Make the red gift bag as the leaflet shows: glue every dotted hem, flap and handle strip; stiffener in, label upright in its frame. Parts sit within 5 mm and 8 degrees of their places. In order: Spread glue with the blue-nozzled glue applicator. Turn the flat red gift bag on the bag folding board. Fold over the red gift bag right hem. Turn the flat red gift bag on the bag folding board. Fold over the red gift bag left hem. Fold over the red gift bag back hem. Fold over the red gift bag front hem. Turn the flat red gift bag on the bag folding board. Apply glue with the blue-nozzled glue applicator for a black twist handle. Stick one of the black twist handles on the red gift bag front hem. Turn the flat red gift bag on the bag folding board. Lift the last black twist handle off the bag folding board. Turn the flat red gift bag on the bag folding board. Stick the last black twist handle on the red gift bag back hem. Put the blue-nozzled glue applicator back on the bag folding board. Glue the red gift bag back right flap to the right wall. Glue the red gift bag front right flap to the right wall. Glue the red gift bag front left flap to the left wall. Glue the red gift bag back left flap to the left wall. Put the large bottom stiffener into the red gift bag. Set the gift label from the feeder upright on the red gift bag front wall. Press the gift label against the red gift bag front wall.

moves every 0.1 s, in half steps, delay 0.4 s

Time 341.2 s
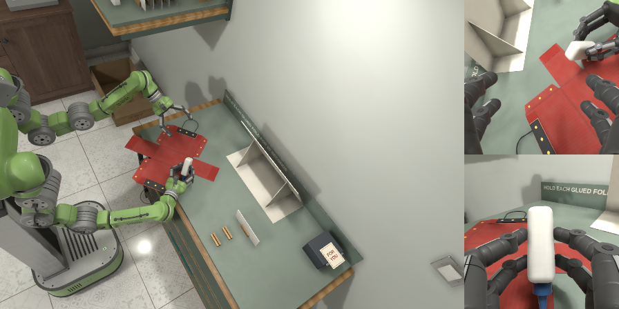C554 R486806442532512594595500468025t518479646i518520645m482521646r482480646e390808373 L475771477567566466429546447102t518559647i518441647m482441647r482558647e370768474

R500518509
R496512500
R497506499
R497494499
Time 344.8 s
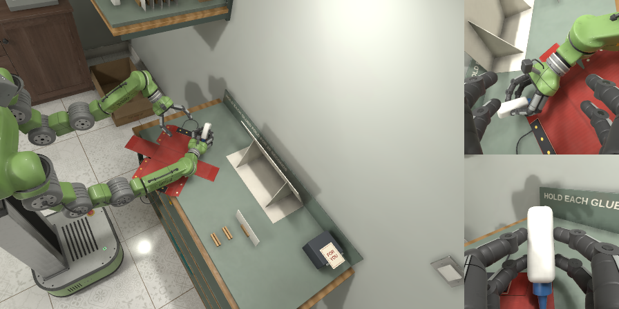C554 R506808498532512594595500468025t518479646i518520645m482521646r482480646e420794399 L475771477568566466429546446102t518559647i518441647m482441647r482558647e369768474

R512476542
R516490550
R515510547
R507518528
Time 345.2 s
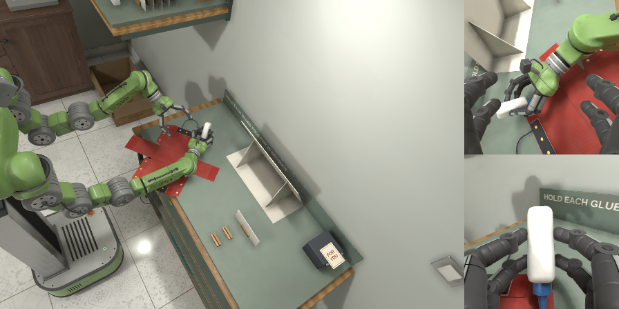C554 R507806499532512594595500468025t518479646i518520645m482521646r482480646e420794400 L475771477568566466429546447102t518559647i518441647m482441647r482558647e369768474

R502516508
R499512498
hold
R496492497
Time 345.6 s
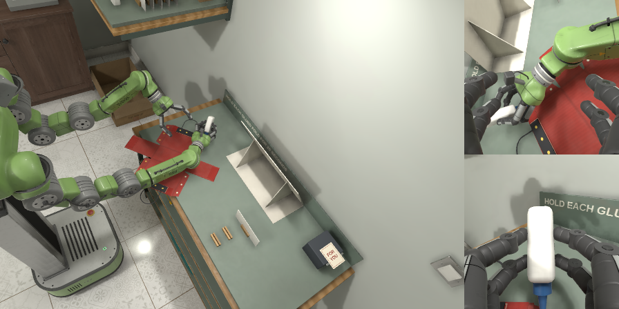C554 R510806509531512594595500468025t518479646i518520645m482521646r482480646e426787407 L475771477568566466429546446102t518559647i518441647m482441647r482558647e369768474

R489482501
R457474513500496500500
R421472526500492500500
R403474531500492500500
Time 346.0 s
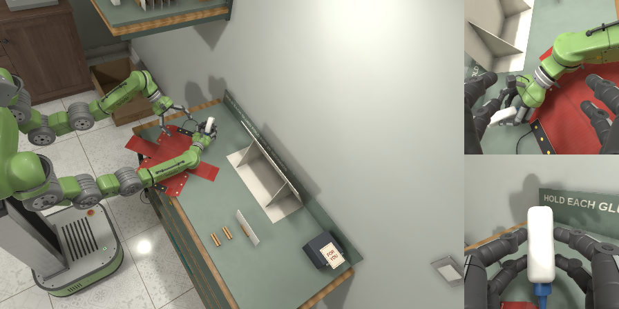C554 R511808510532512594595500468025t518479646i518520645m482521646r482480646e427786408 L475771477568565466429546447102t518559647i518441647m482441647r482558647e369768474

R401478532500490500500
R401486532500490500500
R403494531502490499500
R403506531502490499500
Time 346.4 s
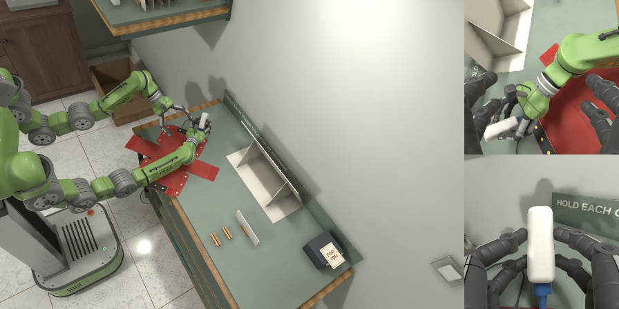C554 R500803514529513595596500471025t518479646i518520645m482521646r482480646e422789407 L475771477567566466429546447102t518559647i518441647m482441647r482558647e369768474

R404512533501490502500
R404518533500490500500
R409518530502490499500
R443520518
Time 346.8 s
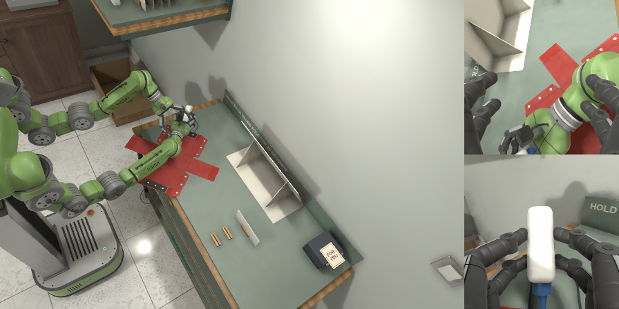C554 R479801521522512597597499478025t518479646i518520645m482521646r482480646e410794406 L475771477567566466429546447102t518559647i518441647m482441647r482558647e370768474

R480516504
R499512498500498500500
R501508497
hold
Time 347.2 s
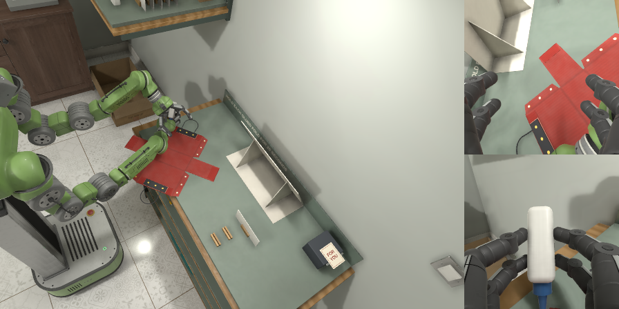C554 R459805528516512598599500484025t518479646i518520645m482521646r482480646e401798406 L475771477568565466429546447102t518559647i518441647m482441647r482558647e370768474

hold
R498490497
R497480495500498500500
R487472477500490500500
